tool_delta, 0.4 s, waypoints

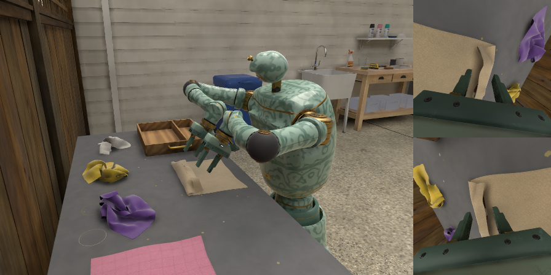R -68 483 1185, -52 83 -18, 79 55 28, 45. L -10 482 1027, -53 83 -18, -78 -56 -27, 45. Base. Camera 563, 0 33 94, 100 0 0

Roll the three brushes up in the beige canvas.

R492476498472499501512 L491523499528500500513 B500500500
